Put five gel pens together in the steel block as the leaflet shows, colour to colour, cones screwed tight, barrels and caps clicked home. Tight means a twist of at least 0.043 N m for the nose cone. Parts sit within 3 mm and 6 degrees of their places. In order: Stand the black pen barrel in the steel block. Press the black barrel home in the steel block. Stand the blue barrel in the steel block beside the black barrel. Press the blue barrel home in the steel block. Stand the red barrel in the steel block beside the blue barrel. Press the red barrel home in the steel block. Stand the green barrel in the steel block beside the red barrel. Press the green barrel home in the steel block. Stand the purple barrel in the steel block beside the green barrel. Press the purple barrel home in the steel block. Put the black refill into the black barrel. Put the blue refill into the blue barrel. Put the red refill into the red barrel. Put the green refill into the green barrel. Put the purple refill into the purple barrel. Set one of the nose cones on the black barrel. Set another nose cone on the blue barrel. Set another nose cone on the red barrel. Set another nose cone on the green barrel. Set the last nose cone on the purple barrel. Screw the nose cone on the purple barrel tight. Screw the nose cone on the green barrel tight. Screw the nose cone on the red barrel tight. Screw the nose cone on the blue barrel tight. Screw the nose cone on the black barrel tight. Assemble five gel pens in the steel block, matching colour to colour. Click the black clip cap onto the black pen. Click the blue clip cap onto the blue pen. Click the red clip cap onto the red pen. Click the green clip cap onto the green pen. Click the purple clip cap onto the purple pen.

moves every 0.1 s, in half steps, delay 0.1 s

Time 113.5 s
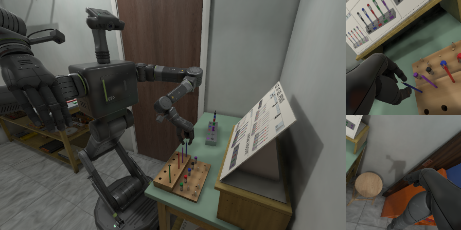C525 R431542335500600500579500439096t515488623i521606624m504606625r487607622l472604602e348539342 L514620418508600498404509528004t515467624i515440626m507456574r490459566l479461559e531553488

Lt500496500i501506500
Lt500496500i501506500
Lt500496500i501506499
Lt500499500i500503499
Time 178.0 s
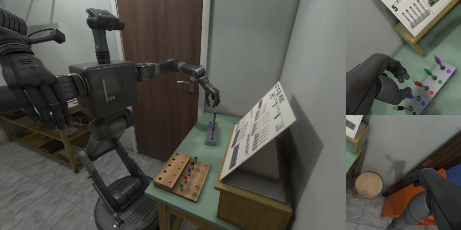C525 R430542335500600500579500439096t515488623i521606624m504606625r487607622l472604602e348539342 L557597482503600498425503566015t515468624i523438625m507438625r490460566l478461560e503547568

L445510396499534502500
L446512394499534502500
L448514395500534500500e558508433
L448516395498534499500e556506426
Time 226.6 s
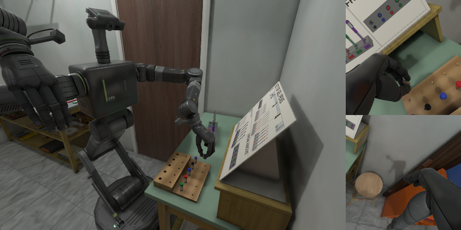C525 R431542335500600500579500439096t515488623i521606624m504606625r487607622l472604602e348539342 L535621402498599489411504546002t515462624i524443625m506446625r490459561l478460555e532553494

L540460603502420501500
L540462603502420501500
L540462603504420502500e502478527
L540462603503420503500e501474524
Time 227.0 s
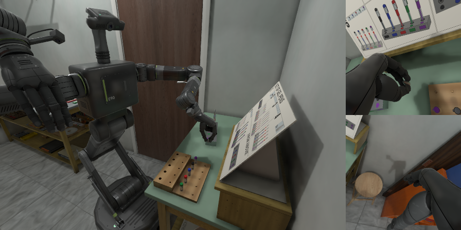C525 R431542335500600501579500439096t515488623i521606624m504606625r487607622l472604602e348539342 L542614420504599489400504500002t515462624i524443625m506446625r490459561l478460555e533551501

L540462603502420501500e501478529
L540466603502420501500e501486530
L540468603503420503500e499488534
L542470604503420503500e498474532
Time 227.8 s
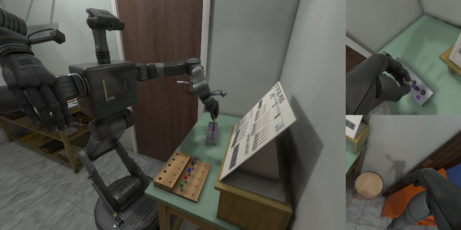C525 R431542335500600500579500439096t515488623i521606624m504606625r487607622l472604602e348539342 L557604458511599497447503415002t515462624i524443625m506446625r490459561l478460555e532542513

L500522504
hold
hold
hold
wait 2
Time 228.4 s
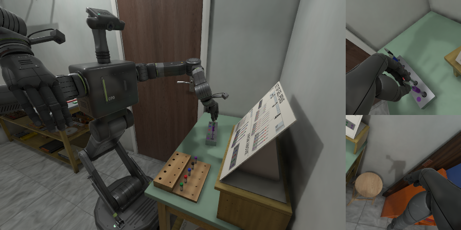C525 R431542335500600500579500439096t515488623i521606624m504606625r487607622l472604602e348539342 L557607459510599498450503414002t515462624i524443625m506446625r490459561l478460555e532542513

hold
L500500500
hold
L500500500
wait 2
L500504500t502493498m500502499r500499499l501500499
L498512499i498504499r500499498l501500498
L498520499t502493498r500499498
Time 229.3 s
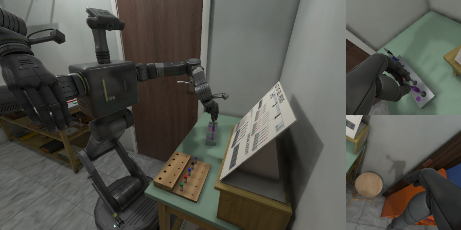C525 R431542335500600500579500439096t515488623i521606624m504606625r487607622l472604602e348539342 L557608458510599498450503414002t516462624i524443625m506446625r490459561l479459555e532542513

L499524502i499505498m500502499r500499498l500500498
L501524503i499506498r500499498
L501522503l500499499
L499520502
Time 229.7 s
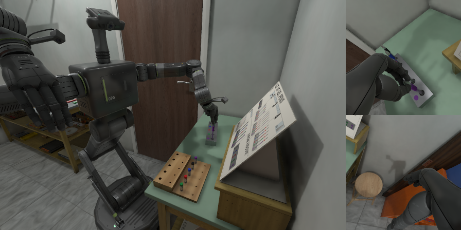C525 R431542335500600500579500439096t515488623i521606624m504606625r487607622l472604602e348539342 L557613458510599498450503414002t516462624i524443625m506447625r490458558l478459553e532545512

L499516502500506500500
L498508504500538500500
L500504506500572500500e492486562
L500504506499594502500
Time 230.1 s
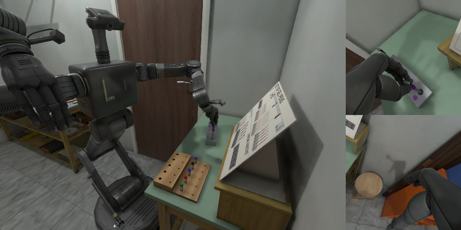C525 R430542335500600501579500439096t515488623i521606624m504606625r487607622l472604602e348539342 L557615458510599495431503428002t517462624i524443625m506448624r490458558l478459552e532545517

L501504507499600502500
L501502507500600500500t499493498i499505498m500499501e472494601
L502500505498600499500
L501498503498600499500
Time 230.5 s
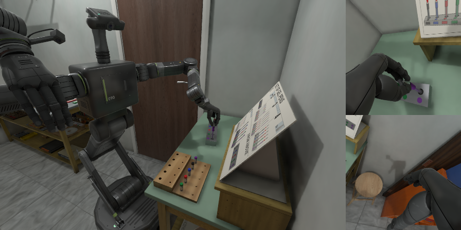C525 R431542335500600500579500439096t515488623i521606624m504606625r487607622l472604602e348539342 L557616459505599491402503478002t517462624i524443625m506447625r490458558l478459552e529544530

L501498503498600499500
L501500503500596500500e462500571
L503500503500590500500t499494498i499507498m500501499
L504498502498564499500
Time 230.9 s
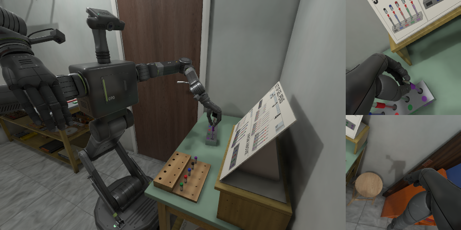C525 R430542335500600500579500439096t515488623i521606624m504606625r487607622l472604602e348539342 L557616459497600491413502550002t516461624i524442625m506446625r490458558l478459552e519544549

L502498501496530498500
hold
hold
hold
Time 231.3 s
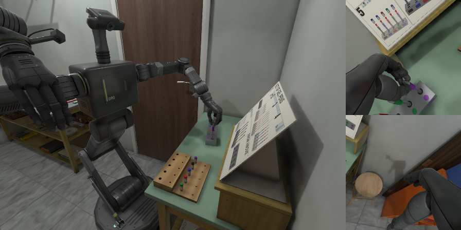C525 R431542335500600500579500439096t515488623i521606624m504606625r487607622l472604602e348539342 L558616459496599490421503561002t515461624i524443625m506446625r490458558l478458552e518544551

Lt501494498i498505498m500501500
Lt500497499i499502499
Lt500501500i501500500m500499500
Lt500501500i501499500
Lt500502500i500498500m500498500
Lt500502500i499498500m500497500
Lt500504500i500496500m500495500
Lt500505500i500496500m500492500r500502503l500501502
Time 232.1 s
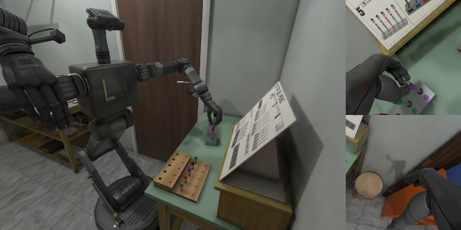C525 R431542335500600500579500439096t515488623i521606624m504606625r487607622l472604602e348539342 L558616459496599490420503561006t515464624i524440626m506445625r490458558l478459552e518544551

Lr500501505l501503503
Li499500500m500497501r500500504l501502504
Lr500500503l500500502
L501490498r500500502l500500502
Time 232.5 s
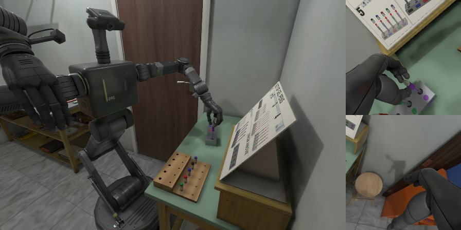C525 R431542335500600500579500439096t515488623i521606624m504606625r487607622l472604602e348539342 L558616459496599490420503561016t515468624i524437625m506437625r490459562l479461555e518544551

L500478500r500500502l500500502
L500464500r500500502l501501503
L500456500l500500502
L500458496505472509500r500501501
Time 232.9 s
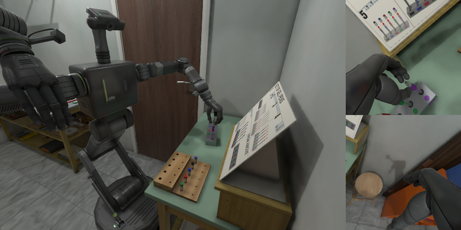C525 R431542335500600500579500439096t515488623i521606624m504606625r487607622l472604602e348539342 L558611459496599490420503561016t515469624i523438625m506437626r490459565l479461559e517543552

L497470490513432521500r500501501l500500501
L495480485517402528500
L495484485514392534500
L498488488507390535500
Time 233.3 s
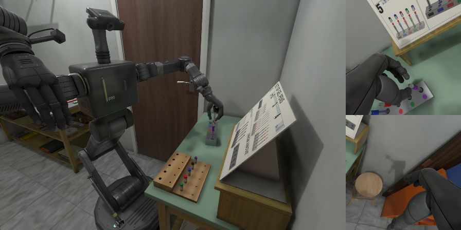C525 R430542336500600500579500439096t515488623i521606624m504606625r487607622l472604602e348539342 L557606458488599493404490527016t515469624i523438625m506437626r490460566l478461560e522540544

L500492494501390535500e526486431
L501498498494390536500e517490448
L500502500486390533500
L501506503481392531500
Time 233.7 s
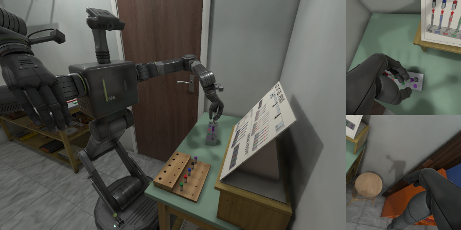C525 R431542335500600500579500439096t515488623i521606624m504606625r487607622l472604602e348539342 L556604456474594478417466456016t515469624i523438625m506437626r490460566l478461560e528537531

L503508503476392527500
L505510509470392520500e493512527
L505512509468394515500
L501508507475424509500
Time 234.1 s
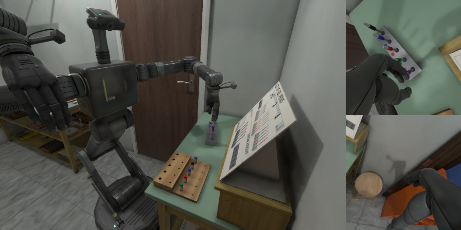C525 R431542335500600500579500439096t515488623i521606624m504606625r487607622l472604602e348539342 L557606455486583446475444421016t515469624i523438625m506437626r490460566l478461560e528540532

L501502503488462504500
L500500500
hold
hold
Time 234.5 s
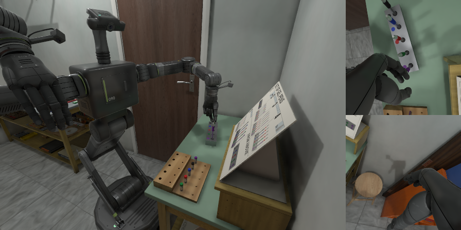C525 R431542335500600500579500439096t515488623i521606624m504606625r487607622l472604602e348540342 L558606455504576435504435424016t515469624i523438625m506437626r490460566l478461560e526542536

hold
L499498502t500499500i500501500m500502500
Lt500497499i500502499m500502499
Lt500499500i500501500m500501500
Lt500497499i500502499m500502499
Lt501490497i499504499m500505498r500500498l501499498
Lt502484495i499508498m500508497r500500497l501500497
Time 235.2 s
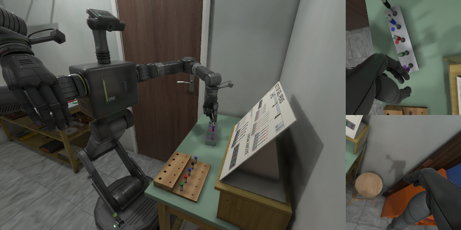C525 R431542335500600500579500439096t515488623i521606624m504606625r487607622l472604602e348540342 L558607455503576436504436424011t515466624i523440625m506440625r490460566l478461560e526542536

Lt501486495i499507498m500507497r500500497l501500497
L499508502t499509503i501496501m500496502r500500502l500500502
L499522502t499512504i501495502r500500502l500500502
L499534502r500500502
